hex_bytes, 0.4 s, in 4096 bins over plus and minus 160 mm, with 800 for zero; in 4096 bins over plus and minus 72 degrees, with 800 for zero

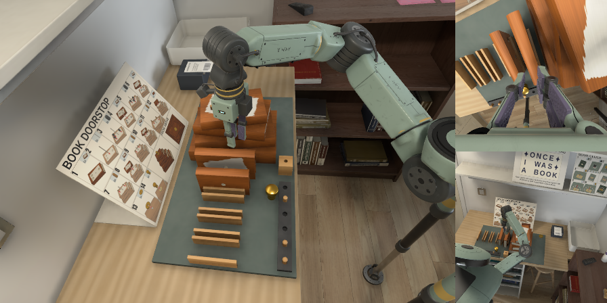R -34 521 494, -1 100 1, 47 0 88, 23. Base. Camera 1570, -8 76 65, 100 10 0

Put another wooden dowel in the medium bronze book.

47B55897D7FD80267ACF2800800800
